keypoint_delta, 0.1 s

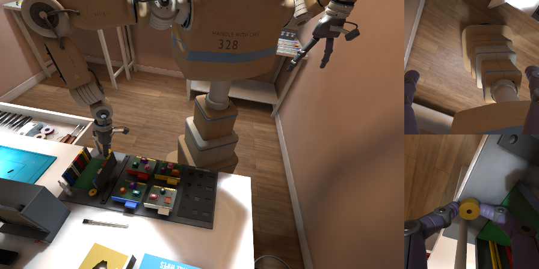R -332 665 490, -13 99 -4, 24 -1 -97, 19, tips 0 -21 145, 0 15 146. L 381 251 589, 0 100 0, -93 0 -38, 126, tips 0 75 146, 0 -74 147. Base. Camera 689, 8 72 69, 99 -11 0

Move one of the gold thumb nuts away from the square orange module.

R500503500503500487496501515t500504499i500494498 L499500500501500499501500499 B500500500
